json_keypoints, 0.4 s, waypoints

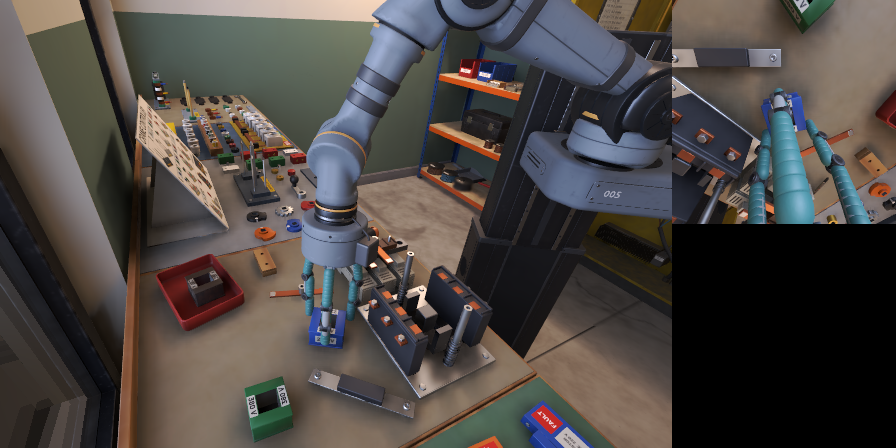R 316 -465 889, 13 0 -99, 54 -84 7, 70. Base. Camera 712 -408 1345, -83 -11 -54, -16 99 4
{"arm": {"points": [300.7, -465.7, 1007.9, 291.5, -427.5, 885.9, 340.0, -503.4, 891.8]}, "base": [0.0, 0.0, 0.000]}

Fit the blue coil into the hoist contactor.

{"arm": {"points": [299.2, -454.8, 1089.3, 292.5, -422.8, 967.8, 333.8, -486.4, 972.5]}, "base": [0.4, 0.3, 0.000]}
